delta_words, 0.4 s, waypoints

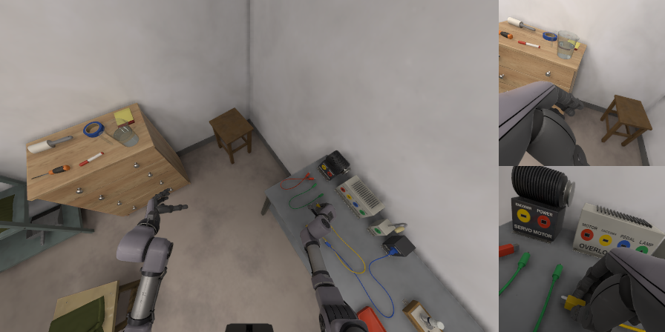R 385 921 179, -4 94 35, 93 -9 35, 6, tips 14 37 124, 21 58 125, 5 58 125, -11 40 62, -27 38 56. L -298 666 161, 54 67 52, 80 -21 -56, 96, tips 15 12 123, 26 -105 124, 5 -106 125, -16 -106 122, -40 -102 103. Base. Head 0 65. Camera 938, 0 91 42, 100 0 0

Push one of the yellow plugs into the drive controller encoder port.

R up 14 near 2 tipaway 1 cw 2 tipleft 3 close 6t505533484i498481492m500484492r500501496l500501497 L near 1 tipaway 0t500500500m500500500 B500500500 E500500
